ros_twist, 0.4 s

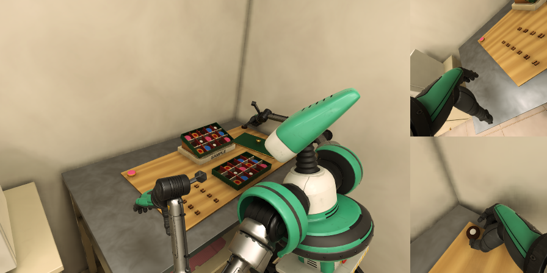R 794 -536 44, 64 21 -74, 32 -95 0, 31, tips 15 15 125, 15 79 125, 6 44 74, -10 40 66, -22 39 59. L 335 428 141, 0 0 -100, -100 0 0, 96, tips 15 12 123, 21 -106 124, 4 -106 125, -13 -107 122, -28 -104 102. Base. Camera -135 685 689, 66 -60 -45, -65 -76 6

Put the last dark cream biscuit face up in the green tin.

right_twist: {linear: {x: 0.027, y: 0.009, z: -0.047}, angular: {x: 0.00, y: 0.00, z: -0.02}}
right_gripper: {position: 0.031}
right_thumb: {thumb_x: 0.000, thumb_y: 0.000, thumb_z: 0.000}
right_index: {index_x: 0.000, index_y: 0.000, index_z: 0.000}
right_middle: {middle_x: 0.000, middle_y: 0.000, middle_z: 0.000}
right_ring: {ring_x: 0.000, ring_y: 0.000, ring_z: 0.000}
right_little: {little_x: 0.000, little_y: 0.000, little_z: 0.000}
left_twist: {linear: {x: 0.000, y: 0.000, z: 0.000}, angular: {x: 0.00, y: 0.00, z: 0.00}}
left_gripper: {position: 0.096}
left_thumb: {thumb_x: 0.000, thumb_y: 0.000, thumb_z: 0.000}
left_index: {index_x: 0.000, index_y: 0.000, index_z: 0.000}
left_middle: {middle_x: 0.000, middle_y: 0.000, middle_z: 0.000}
left_ring: {ring_x: 0.000, ring_y: 0.000, ring_z: 0.000}
left_little: {little_x: 0.000, little_y: 0.000, little_z: 0.000}
cmd_vel: {linear: {x: 0.000, y: 0.000}, angular: {z: 0.000}}
